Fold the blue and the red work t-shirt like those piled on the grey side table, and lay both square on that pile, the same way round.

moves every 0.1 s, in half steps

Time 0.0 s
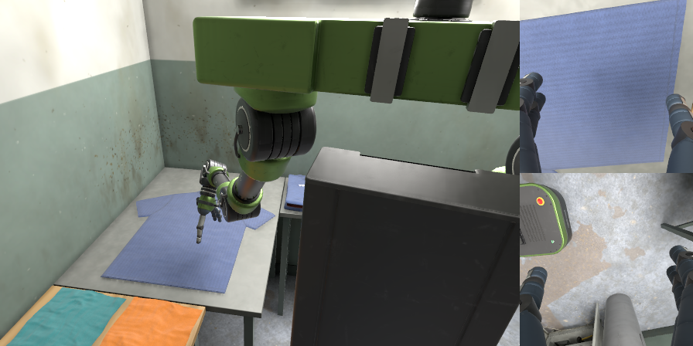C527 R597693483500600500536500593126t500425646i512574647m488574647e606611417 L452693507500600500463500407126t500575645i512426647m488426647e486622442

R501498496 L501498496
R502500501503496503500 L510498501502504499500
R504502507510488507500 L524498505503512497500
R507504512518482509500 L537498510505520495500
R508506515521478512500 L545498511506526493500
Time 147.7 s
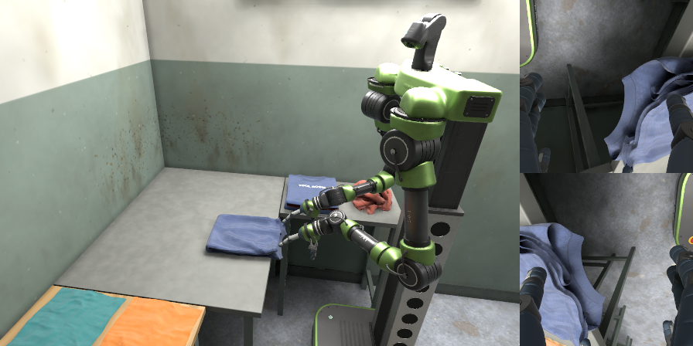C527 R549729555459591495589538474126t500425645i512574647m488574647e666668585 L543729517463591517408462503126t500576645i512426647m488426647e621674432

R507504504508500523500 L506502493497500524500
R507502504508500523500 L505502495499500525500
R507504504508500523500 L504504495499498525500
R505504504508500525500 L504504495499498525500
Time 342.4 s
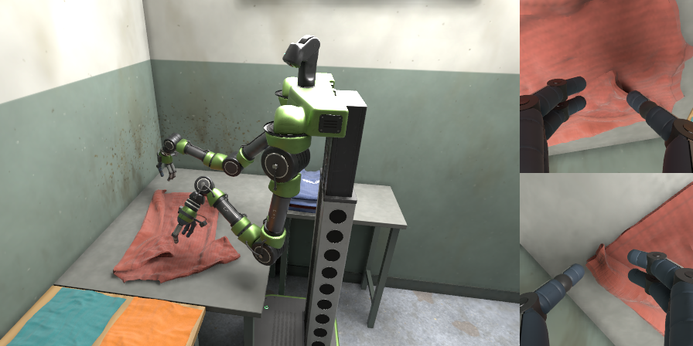C527 R374707642495600500583505445046t500467645i512531646m488531647e473669606 L423707511470595504456490411043t500531645i512470646m488471646e511696482

R501452498e496454501 L502454499e498456501
R502434499e496442501 L502436499e495446503
R502428499e494436500 L502430499e495442505
R502432499e496436501 L502432499e495440503
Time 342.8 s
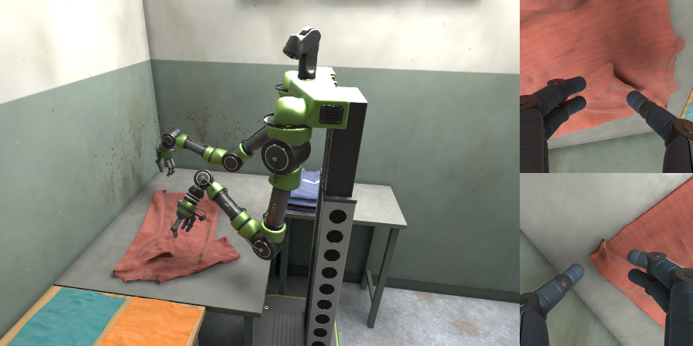C527 R374699642494600500583505445046t500467645i512531646m488531647e473662606 L423699511469595504456490411043t500531645i512470646m488471646e511689482

R502438499e496438501 L502440499e498440501
R502450499e498440499 L502450499e502442499
R502466499e498456499 Le503456497
L502484499
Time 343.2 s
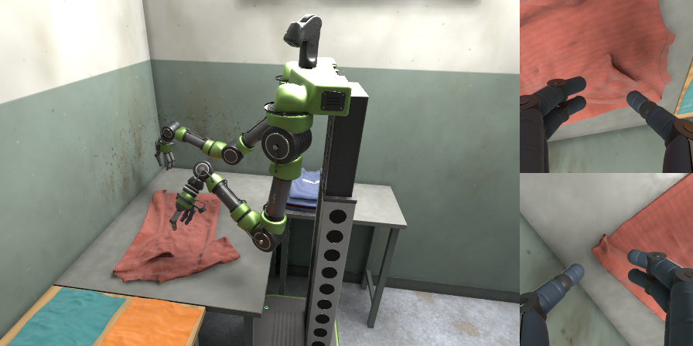C527 R374690642495600500583505445046t500467645i512531646m488531647e473653606 L423690511469595504456490411043t500531645i512470646m488471646e511680482

hold
hold
hold
R511504499t500503500i500497500m500497500 L510502503498506499500
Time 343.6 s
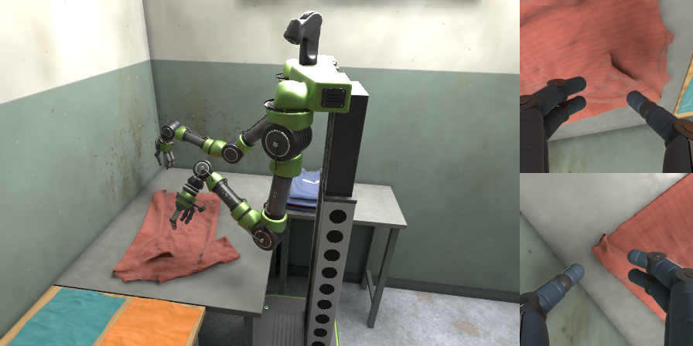C527 R374690642495600500583505445046t500467645i512530646m488531647e473652606 L423690511470595504456490411043t500531645i512470646m488471646e512679482

R521512498502502499500t500504500 L519508505499512498500
R534520499t500514497i500490498m500489498 L528516510497516495500
R540524499t500504500i500497500m500497500 L537520510498520493500
R548526499t500498501i500501501m500501501 L540522511496522493500
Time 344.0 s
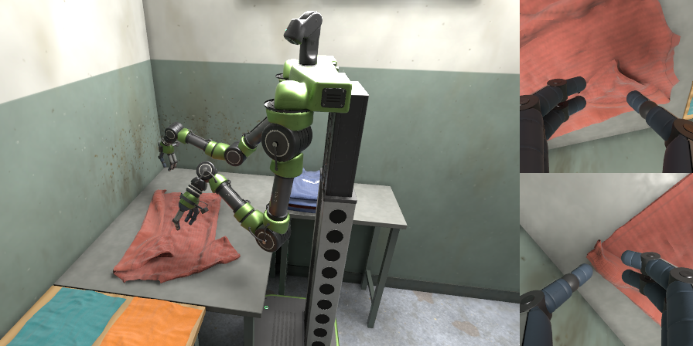C527 R379693642495600501583505445032t500476644i512524646m488524646e476655605 L427692513472596505448489415043t500531645i512470646m488471646e514679480

R552528498501502498500i500504501m500504501 L544524512496526493500
R559532498 L548526514494528492500
R563534497502502499500t500499500 L553528513494530490500
R568534494502502499500 L557528512494532490500
